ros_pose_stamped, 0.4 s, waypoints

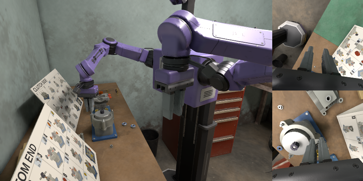R 523 -170 146, 0 0 -100, 81 -59 0, 11. L 421 330 317, 0 0 -100, 100 7 0, 26. Base. Camera 718 639 534, -48 -81 -34, -86 51 -1
right_pose: {position: {x: 0.5226, y: -0.1699, z: 0.1461}, orientation: {x: 0.891, y: 0.455, z: -0.001, w: 0.000}}
right_gripper: {position: 0.0113}
left_pose: {position: {x: 0.4211, y: 0.3296, z: 0.3174}, orientation: {x: -0.680, y: -0.733, z: 0.000, w: 0.000}}
left_gripper: {position: 0.0256}
base: {forward: 0.0000, left: 0.0000, turn_left: 0.000}

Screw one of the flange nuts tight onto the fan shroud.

right_pose: {position: {x: 0.5226, y: -0.1709, z: 0.1335}, orientation: {x: 0.891, y: 0.455, z: -0.001, w: 0.000}}
right_gripper: {position: 0.0000}
left_pose: {position: {x: 0.4207, y: 0.3294, z: 0.3174}, orientation: {x: -0.680, y: -0.733, z: 0.000, w: 0.000}}
